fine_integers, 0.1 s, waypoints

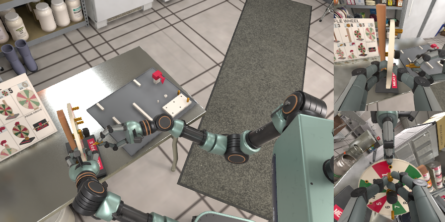R 697 -99 253, 83 55 -1, 28 -41 87, 0, tips 0 -9 145, 12 11 147, -12 1 143. L 744 -31 272, 49 -72 -50, -83 -56 1, 7, tips 0 13 146, 12 -11 147, -12 -11 147. Base. Camera 438 333 1127, 6 -58 -81, -98 -20 8
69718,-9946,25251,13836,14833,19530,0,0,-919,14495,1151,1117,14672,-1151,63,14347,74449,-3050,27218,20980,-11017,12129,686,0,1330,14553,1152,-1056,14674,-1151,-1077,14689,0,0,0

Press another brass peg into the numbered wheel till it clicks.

70613,-9038,25441,13640,14793,19686,81,0,18,14080,1152,-258,14077,-1152,-124,14250,74428,-3063,27237,20954,-11012,12141,0,0,54,13994,1152,-59,14281,-1151,15,14208,35,-4,1
